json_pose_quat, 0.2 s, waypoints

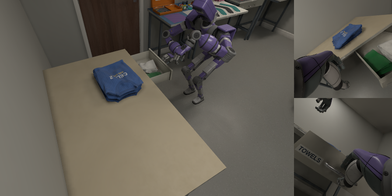R 527 -53 700, 82 0 -57, 57 0 82, 34, tips 15 22 124, 21 71 125, 4 71 125, -13 72 122. L 614 246 933, 0 0 -100, -100 0 0, 41, tips 15 -19 124, 21 -74 125, 4 -75 125, -13 -75 122. Base. Camera 1389 1105 1697, -34 -59 -73, -88 48 2
{"right": {"position": [0.527, -0.053, 0.700], "rotation": [0.327, 0.629, 0.626, 0.325], "gripper": 0.034, "thumb": [0.015, 0.022, 0.124], "index": [0.021, 0.071, 0.125], "middle": [0.004, 0.071, 0.125], "ring": [-0.013, 0.072, 0.122]}, "left": {"position": [0.614, 0.246, 0.933], "rotation": [0.003, -0.706, 0.708, 0.000], "gripper": 0.041, "thumb": [0.015, -0.019, 0.124], "index": [0.021, -0.074, 0.125], "middle": [0.004, -0.075, 0.125], "ring": [-0.013, -0.075, 0.122]}, "base": [0.000, 0.000, 0.000]}

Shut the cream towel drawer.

{"right": {"position": [0.532, -0.053, 0.696]}, "left": {"thumb": [0.015, -0.018, 0.124]}}
